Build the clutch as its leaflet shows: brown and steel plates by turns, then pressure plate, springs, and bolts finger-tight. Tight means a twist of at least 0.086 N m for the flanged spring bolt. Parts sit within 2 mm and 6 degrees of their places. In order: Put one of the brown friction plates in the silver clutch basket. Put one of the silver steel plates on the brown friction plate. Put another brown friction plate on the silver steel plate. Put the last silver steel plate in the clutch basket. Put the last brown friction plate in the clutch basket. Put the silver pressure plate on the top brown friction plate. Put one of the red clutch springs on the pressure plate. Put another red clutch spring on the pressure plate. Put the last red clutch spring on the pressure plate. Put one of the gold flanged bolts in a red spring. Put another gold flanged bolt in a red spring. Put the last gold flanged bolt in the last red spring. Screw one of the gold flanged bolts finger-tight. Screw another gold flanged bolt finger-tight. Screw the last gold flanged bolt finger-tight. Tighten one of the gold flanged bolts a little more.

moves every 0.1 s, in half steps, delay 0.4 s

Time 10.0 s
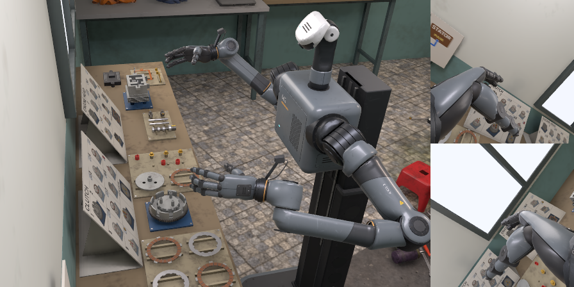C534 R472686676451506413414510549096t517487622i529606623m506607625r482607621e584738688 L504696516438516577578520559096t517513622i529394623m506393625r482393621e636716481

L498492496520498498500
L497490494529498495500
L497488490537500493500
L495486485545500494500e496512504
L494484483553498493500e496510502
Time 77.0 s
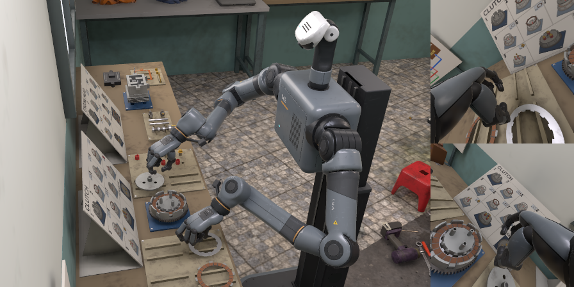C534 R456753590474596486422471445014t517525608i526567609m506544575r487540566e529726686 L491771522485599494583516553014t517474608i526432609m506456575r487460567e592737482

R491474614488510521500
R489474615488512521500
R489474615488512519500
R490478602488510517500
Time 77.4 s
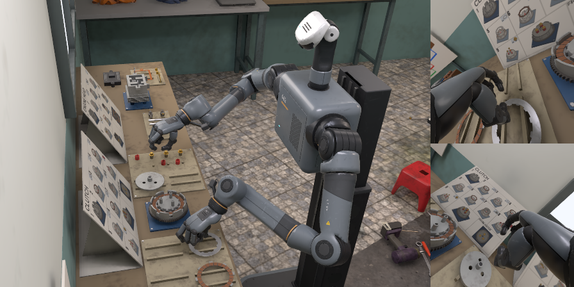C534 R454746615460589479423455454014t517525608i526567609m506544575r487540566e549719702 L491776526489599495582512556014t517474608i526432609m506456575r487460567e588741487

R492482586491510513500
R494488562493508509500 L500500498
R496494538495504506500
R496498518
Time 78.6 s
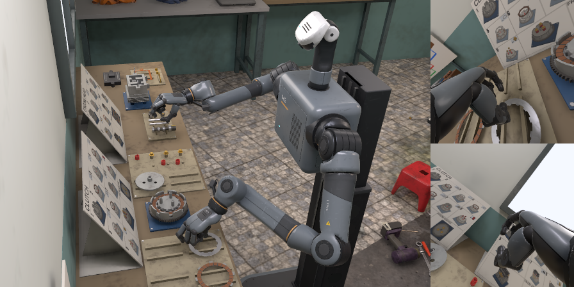C534 R451736651440576474430435470014t517525608i526567609m506544575r487540566e578716706 L491776526488599495582512556014t517474608i526432609m506456575r487460567e588741487

L500524498
L500516498
L500508500
hold
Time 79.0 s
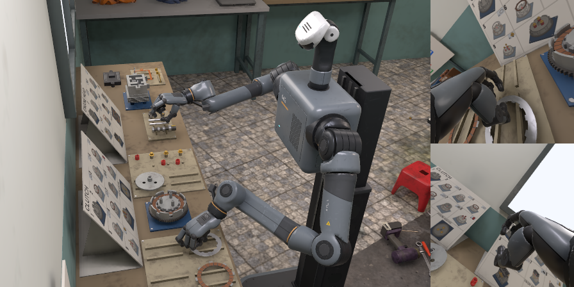C534 R451736651440576474430435470014t517525608i526567609m506544575r487540566e578716706 L491782526489599495582512556014t517474608i526432609m506456575r487460567e589742488

hold
Lt501497500i500503500
Lt500495500i499505500
hold
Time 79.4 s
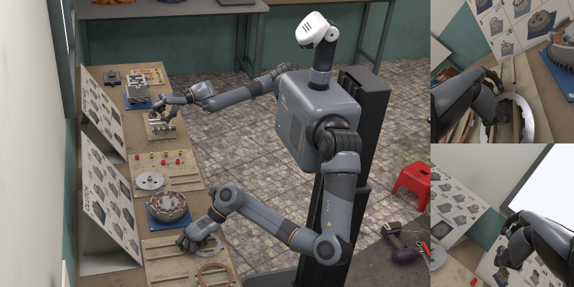C534 R451736651440576474430435470014t517525608i526567609m506544575r487540566e578716706 L491785526489599496582512556014t517474608i526432609m506456575r487460567e590742488

Li500505500
Li499505500
Lt500499500i499505500
Lt500498500i499505500
Lt500502500i500501500
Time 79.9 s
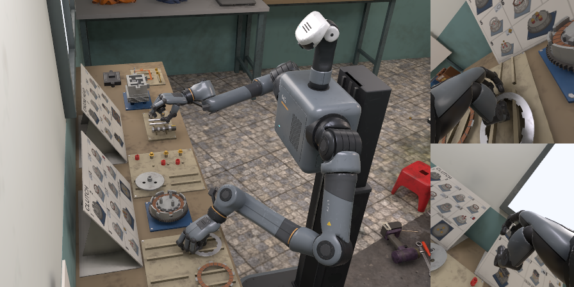C534 R451736651440576474430435470014t517525608i526567609m506544575r487540566e578716706 L491785526489599496582512556008t517471608i525437609m506456575r487460567e590742488

Lt501498499i500503498m500500499r500500499
Lt501494497i499506496m500500497r500500497
Lt501491496i499508495
Lt501494497i500505497m500500497r500500497
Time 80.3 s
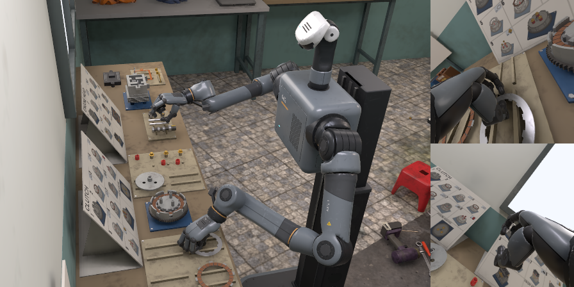C534 R451736651440576474430435470014t517525608i526567609m506544575r487540566e578716706 L491785526489599496582512556004t517469608i525442610m506456575r487460567e590742488

Lt501497500i500504499m500500497r500500497
Lt501498500m500500497r500500497
Lr500499498
hold
L500500500
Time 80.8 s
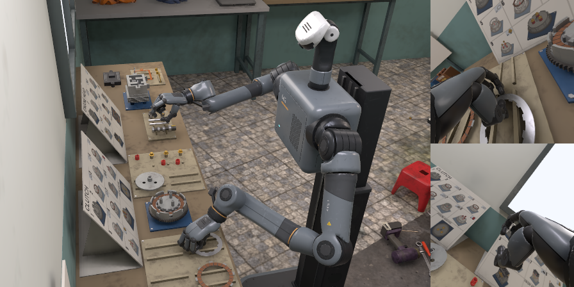C534 R451736651440576474430435470014t517525608i526567609m506544575r487540566e578716706 L491784526489599496582512556002t517468606i525443608m506456572r487460564e590742488

L500494500
L500486500
L500478500e495494493
L500474500m500500501r500500501e493492491
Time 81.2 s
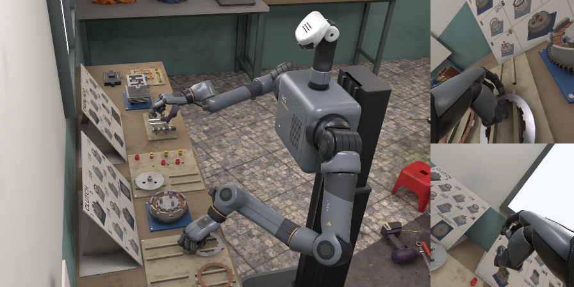C534 R451736651440576474430435470014t517525608i526567609m506544575r487540566e578716706 L491784526489599496582512556002t517468606i525443609m506456569r487459561e590742488

L500474500
L500480500
L500488500i500502499
L500494500
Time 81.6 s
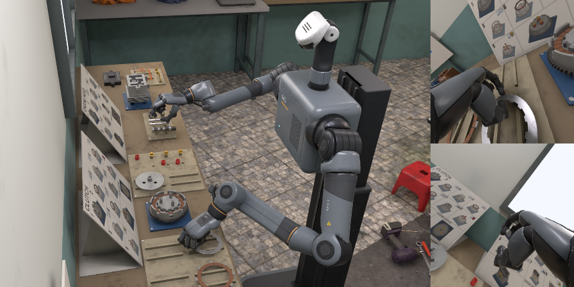C534 R451736651440576474430435470014t517525608i526567609m506544575r487540566e578716706 L491781526489599496582512555002t517468607i525444609m506456569r487459561e589742488

hold
Lt501496498m500500499
Lm500500498r500500499
Lr500500498
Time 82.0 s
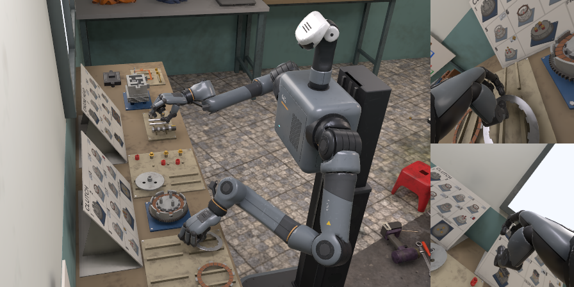C534 R451736651440576474430435470014t517525608i526567609m506544575r487540566e578716706 L491777526488599496582512556002t517469608i525445608m506456569r487459561e589741487

L500496502m500500498
L498492502r500499498
L495488508500506500500
L493484513500510498500
L488478521500514498500
L481474528502520496500i500501500
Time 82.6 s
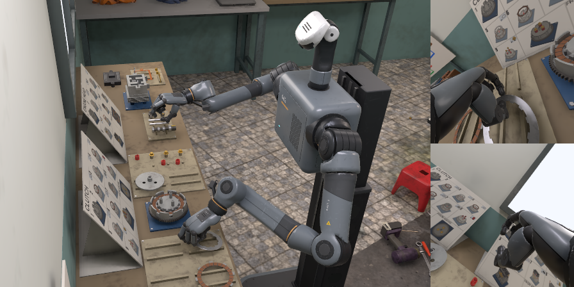C534 R451736651440576474430435470014t517525608i526567609m506544575r487540566e578716706 L491777526488599496582512555002t517469608i525445608m506456567r487459560e588741487

L477474536502526496500
L474472542502532496500m500500501r500501501
L472470544503534494500r500501502
L470470545503534494500m500500502e452482495
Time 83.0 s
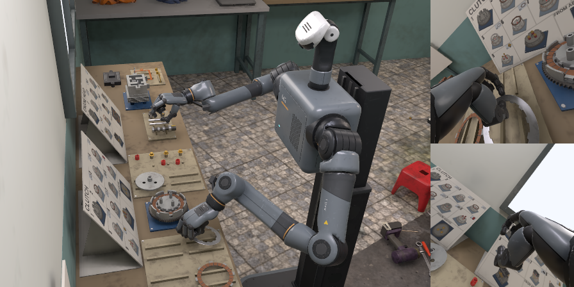C534 R451736651440576474430435470014t517525608i526567609m506544575r487540566e578716706 L489773530489599497587511548002t517469608i525445608m506456567r487458559e586740487

L469472547502536496500e452480495
L471476548502536496500r500500501
L471478548503534494500m500500501
L469480547503536494500
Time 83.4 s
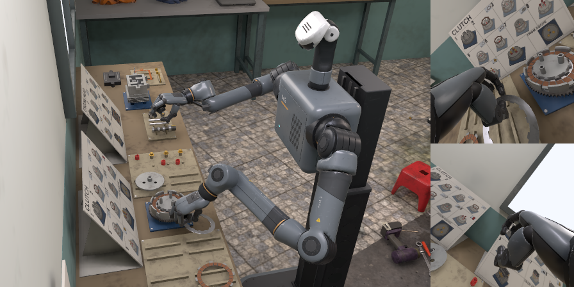C534 R451736651440576474430435470014t517525608i526567609m506544575r487540566e578716706 L483767540493600501596507526002t517469608i525445608m506456567r487459560e578738486

L469484547502536496500
L469488547502534496500
L471490548503534494500
L471492548503536494500
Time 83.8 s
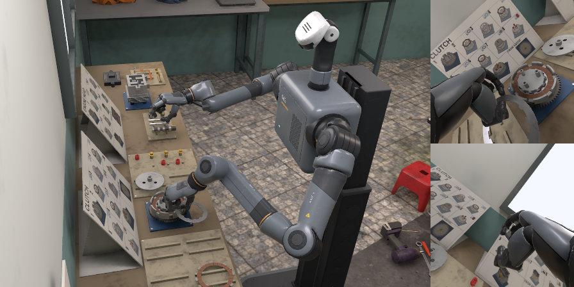C534 R451736651440576474430435470014t517525608i526567609m506544575r487540566e578716706 L476762550497600504600503499002t517469608i525445608m506456569r487459561e567735487

L471494548504534496500
L472494546504530496500
L474498542502526496500
L474500538500522498500
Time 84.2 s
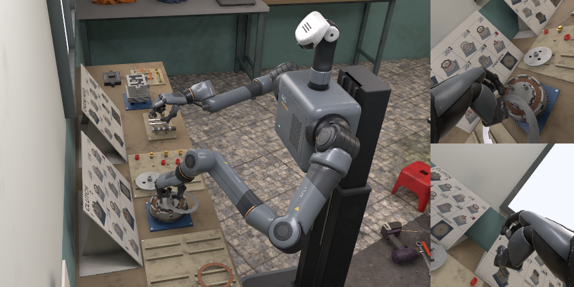C534 R451736651440576474430435470014t517525608i526567609m506544575r487540566e578716706 L470759561503600505596499472002t517469608i525445608m506456569r487459561e557731490

L479502532500516498500
L483504529502510498500
L488508521i500501500
L491506515
